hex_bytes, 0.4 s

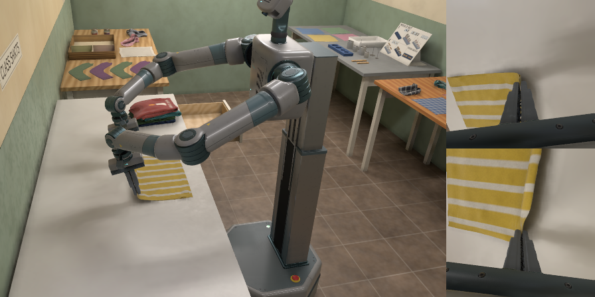R -383 981 1676, 22 98 2, -95 22 -24, 3. L -310 980 1384, 20 98 9, -95 22 -23, 3. Base. Camera 1805, 2 49 87, 100 -4 0

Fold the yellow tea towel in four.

7FE99A85B800800800FFF8079A2859800800800F42800800800
